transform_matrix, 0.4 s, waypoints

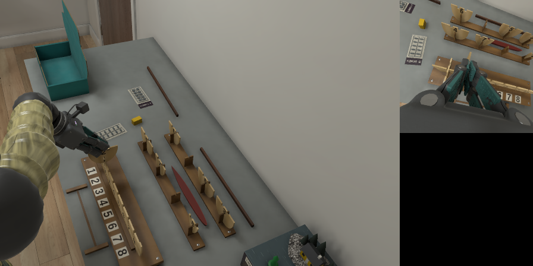R 633 -232 153, 59 -11 -80, -18 -98 0, 3. Camera 374 -966 948, 47 55 -69, 80 -59 8
matrix: 0.786 -0.176 0.592 0.633 -0.138 -0.984 -0.108 -0.232 0.602 0.003 -0.799 0.153; gripper: 0.003

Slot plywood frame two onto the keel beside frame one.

matrix: 0.787 -0.176 0.592 0.633 -0.139 -0.984 -0.107 -0.233 0.602 0.002 -0.799 0.113; gripper: 0.000
